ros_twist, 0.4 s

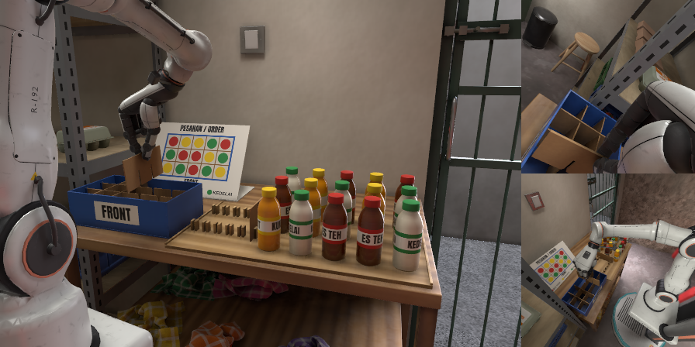R 518 217 189, 6 8 -100, -8 99 7, 0, tips 22 57 176, 25 75 178, 9 64 89, -15 61 79, -31 59 72. Camera -200 -496 379, 86 45 -25, 46 -89 0

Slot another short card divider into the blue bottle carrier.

twist: {linear: {x: 0.000, y: 0.001, z: -0.002}, angular: {x: 0.03, y: -0.01, z: -0.02}}
gripper: {position: 0.000}
thumb: {thumb_x: 0.003, thumb_y: 0.000, thumb_z: 0.000}
index: {index_x: 0.000, index_y: 0.000, index_z: 0.000}
middle: {middle_x: 0.000, middle_y: 0.000, middle_z: 0.000}
ring: {ring_x: 0.000, ring_y: 0.000, ring_z: 0.000}
little: {little_x: 0.000, little_y: 0.000, little_z: 0.000}
